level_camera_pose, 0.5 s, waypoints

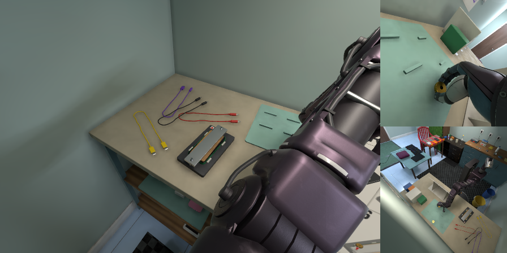R 462 493 360, 4 100 -1, 96 -4 -29, 23, tips 12 21 105, 20 56 105, 5 57 106, -8 34 56, -18 33 50. Base. Head -53 44. Camera 1364, 0 70 72, 100 0 0
R616623340504600499596496471023t500500500i500500500m500500500r500500500l500500500 B500500500 E500500

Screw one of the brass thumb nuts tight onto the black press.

R616623340503600499596497471006t502516495i499492497m500493497r500500497l501500497
